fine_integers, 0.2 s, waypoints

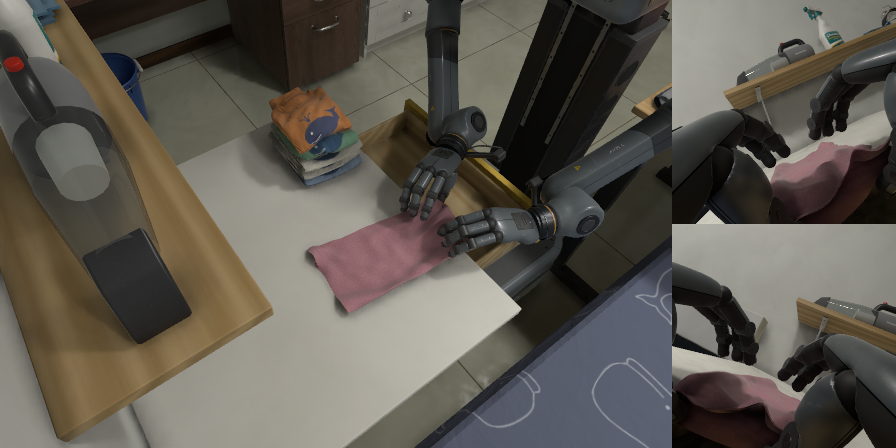R 416 85 759, 66 39 -65, 66 11 74, 72, tips 17 2 124, 28 91 125, 6 91 125, -16 89 121. L 412 164 758, 66 -38 -65, -66 11 -74, 71, tips 17 -3 124, 27 -90 125, 6 -91 125, -16 -88 121. Base. Camera 879 423 1496, -34 -47 -82, -81 58 0
41567,8473,75936,15458,20738,11060,7196,1709,219,12353,2757,9072,12508,560,9057,12468,-1634,8877,12123,41220,16443,75831,-15519,20680,-11047,7098,1658,-260,12367,2747,-8964,12487,560,-9052,12481,-1626,-8794,12101,0,0,0

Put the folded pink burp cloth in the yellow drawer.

41241,8429,76632,15449,20731,11072,6248,1705,676,12349,2708,8636,12507,560,8551,12468,-1634,8427,12123,40860,16515,76483,-15512,20674,-11069,6326,1666,-663,12366,2750,-8540,12479,560,-8550,12480,-1627,-8303,12101,6,-2,3
